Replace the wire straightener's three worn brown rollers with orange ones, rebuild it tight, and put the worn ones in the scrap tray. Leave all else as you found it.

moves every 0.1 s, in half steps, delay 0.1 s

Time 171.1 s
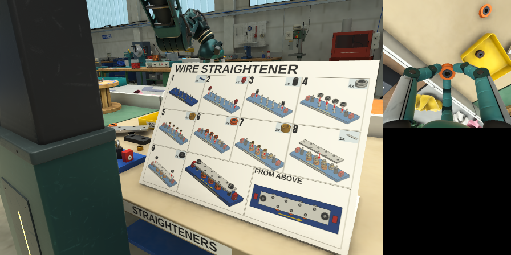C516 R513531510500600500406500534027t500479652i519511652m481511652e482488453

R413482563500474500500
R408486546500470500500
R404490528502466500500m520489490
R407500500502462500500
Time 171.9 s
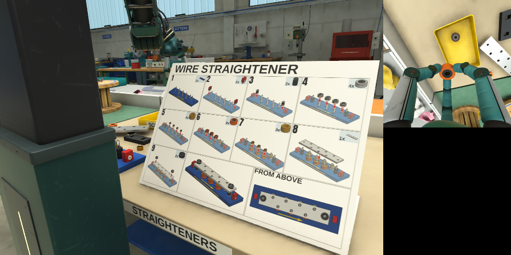C516 R477528519500600500401500489027t500479652i519511652m481511653e464489453

R446528409500462500500
R448528406498464500500
R448528406498464500500
R448528408500464502500
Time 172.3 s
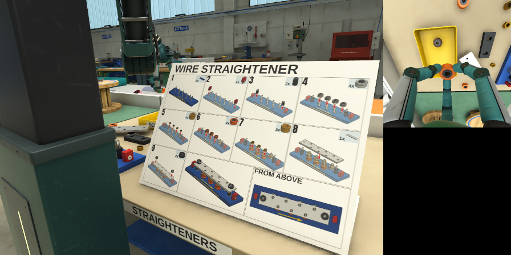C516 R466534501500600500407500463027t500479652i519511652m481511653e460504435

R448530406500464502500
R450528406498464500500
R450528406498464500500
R448528408498464500500
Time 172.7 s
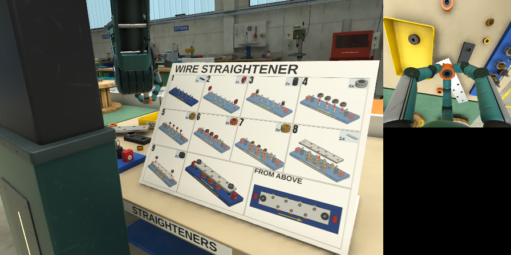C516 R455539482500600501420500441027t500479652i519511652m481511653e459514416

R448530408498464502500
R450528410500464502500
R453526414500466502500
R463520434500474500500
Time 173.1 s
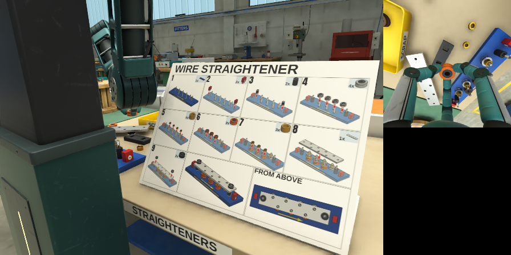C516 R444545463500600500437500422027t500479652i519511652m481511653e463518398

R477514457498484500500
R488506481498492502500
hold
hold
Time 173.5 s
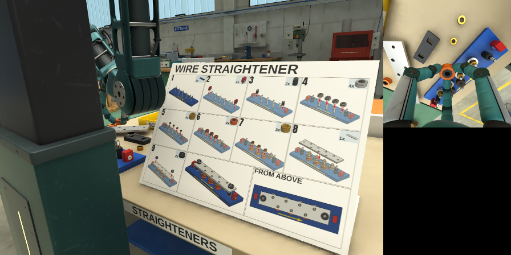C516 R439548453500600500449500414027t500479652i519511652m481511653e467519391

hold
B499500499
B491500495
B477500486
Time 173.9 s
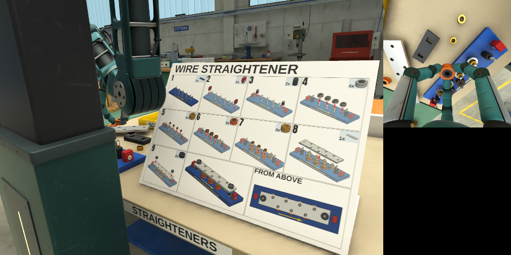C516 R439548453500600500449500414027t500479652i519511652m481511653e467519391

B460501477
R495498493 B449501470
B444502468
B446501469
